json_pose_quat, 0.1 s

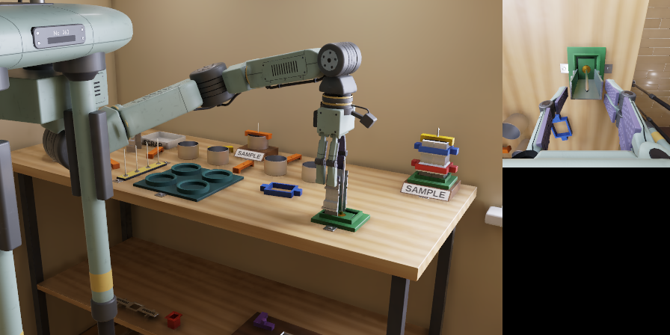R 410 -542 106, -1 -1 -100, -99 17 1, 62. Base. Camera -727 -808 483, 88 36 -30, 38 -93 1
{"arm": {"position": [0.410, -0.542, 0.106], "rotation": [0.005, 0.645, -0.764, 0.001], "gripper": 0.062}, "base": [0.000, 0.000, 0.000]}

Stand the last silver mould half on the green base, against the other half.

{"arm": {"position": [0.410, -0.542, 0.110]}}
